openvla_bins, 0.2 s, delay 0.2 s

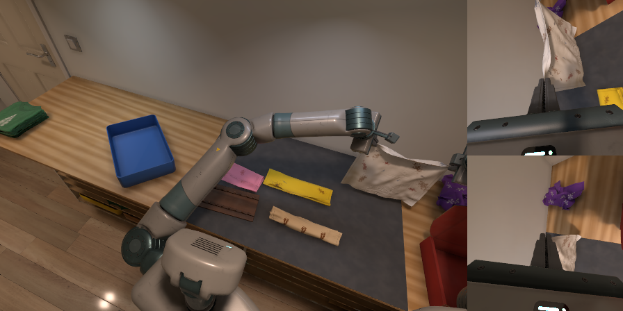R 736 40 833, 43 11 90, -34 94 5, 3. L 499 -47 890, 61 18 77, -32 95 3, 3. Base. Camera 1820, 3 -67 -74

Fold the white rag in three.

128 128 128 128 128 128 9 128 128 128 128 128 128 9 128 128 128
